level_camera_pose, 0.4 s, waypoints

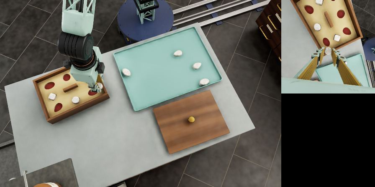R -209 969 383, 1 100 -1, 16 0 99, 33. Camera 1083, -2 94 33, 100 2 0
R448742346501600499516500599033

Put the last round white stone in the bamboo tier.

R410742360500600500551500586029
